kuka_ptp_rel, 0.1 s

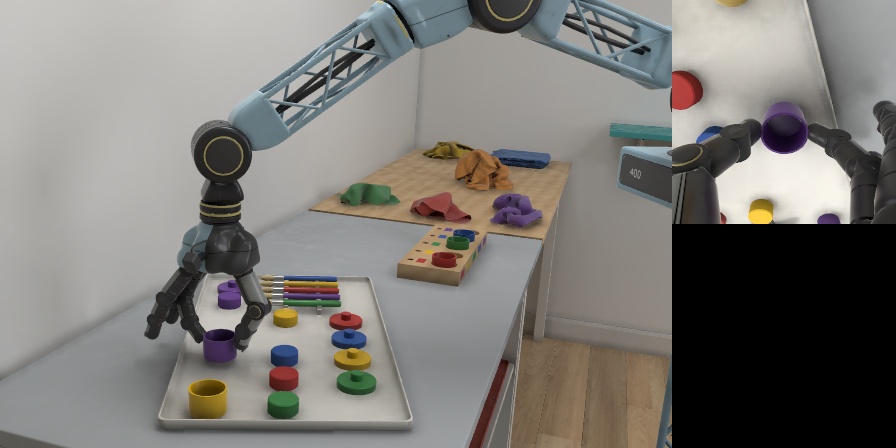R joints -9 67 -5 59 6 54 34, 929 103 52, 0 0 -100, 87 -50 0, 46, tips 0 -35 176, 30 99 174, 0 34 178, -30 103 173. Torso joints 554. Base. Camera 962 1182 510, -18 -95 -25, -98 18 4

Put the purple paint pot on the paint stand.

PTP_REL {A1 0.50, A2 -1.62, A3 0.05, A4 2.89, A5 -0.04, A6 -1.27, A7 -0.68}
GRIP(31.0)
SET_index({index_x 0.0, index_y -1.8, index_z 0.6})
SET_ring({ring_x 0.0, ring_y -4.0, ring_z 1.7})
